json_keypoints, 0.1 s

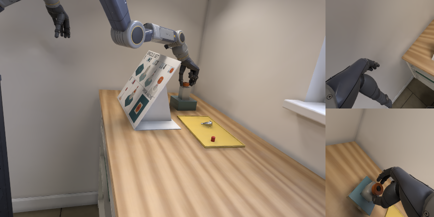R 674 -339 971, 0 1 -100, 84 -54 0, 42, tips 15 18 125, 24 75 125, 7 75 125, -10 41 65, -22 40 58. L 386 200 1131, 0 -1 -100, -91 -42 0, 96, tips 15 12 123, 21 -106 124, 4 -106 125, -13 -107 122, -28 -104 102. Base. Camera -421 -699 1184, 88 38 -30, 43 -90 12
{"right": {"points": [673.7, -339.9, 1090.9, 647.8, -322.4, 971.0, 700.3, -355.6, 970.9], "thumb": [15.4, 18.1, 124.5], "index": [24.1, 75.3, 125.2], "middle": [6.5, 75.2, 125.3], "ring": [-10.0, 40.7, 64.7], "little": [-21.6, 39.8, 57.8]}, "left": {"points": [386.6, 200.2, 1251.3, 333.8, 175.2, 1131.5, 439.1, 223.9, 1131.1], "thumb": [15.1, 12.0, 123.1], "index": [21.1, -105.7, 124.2], "middle": [4.0, -106.2, 125.3], "ring": [-12.5, -106.9, 121.5], "little": [-28.1, -104.4, 102.2]}, "base": [0.0, 0.0, 0.000]}

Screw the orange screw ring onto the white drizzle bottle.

{"right": {"points": [675.5, -339.6, 1091.0, 660.1, -318.3, 971.0, 690.1, -360.6, 970.9], "thumb": [15.4, 24.1, 124.5], "index": [24.1, 70.3, 125.2], "middle": [6.5, 70.2, 125.2], "ring": [-10.1, 40.6, 65.6], "little": [-20.8, 38.9, 59.4]}, "left": {"points": [386.8, 199.9, 1251.2, 334.0, 174.9, 1131.4, 439.3, 223.7, 1131.1]}, "base": [0.0, 0.1, 0.000]}
